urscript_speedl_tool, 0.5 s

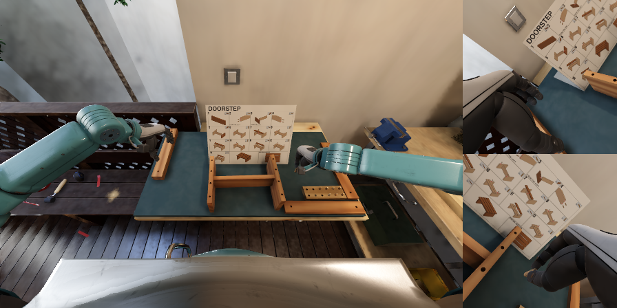R 257 497 330, 1 100 0, -1 0 100, 0, tips 15 36 124, 17 55 126, 6 44 66. L -246 428 364, 0 100 0, -31 0 -95, 72, tips 15 -3 124, 21 -90 126, 4 -90 125. Base. Head 0 52. Camera 705, 0 78 62, 100 0 0

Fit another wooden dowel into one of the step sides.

speedl(in_tool([0.264, 0.073, 0.009, 0.00, 0.00, 0.00]), a=5) # right
rq_move(255) # right
set_thumb([0.000, 0.004, -0.003]) # right
set_index([0.000, -0.002, -0.002]) # right
set_middle([0.000, 0.002, -0.006]) # right
speedl(in_tool([0.000, 0.000, 0.000, 0.00, 0.00, 0.00]), a=5) # left
rq_move(63) # left
set_thumb([0.000, 0.000, 0.000]) # left
set_index([0.000, 0.000, 0.000]) # left
set_middle([0.000, 0.000, 0.000]) # left
set_base([0.000, 0.000, 0.000])
set_head([0.00, 0.00])
